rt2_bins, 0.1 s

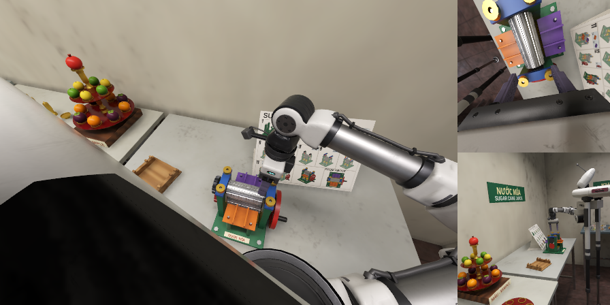R 518 111 240, -7 5 -100, 97 22 -6, 68. Base. Head 34 49. Camera 235 44 671, 54 37 -75, 57 -82 0

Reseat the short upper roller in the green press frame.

0 124 139 123 125 125 132 97 128 128 128 128 128
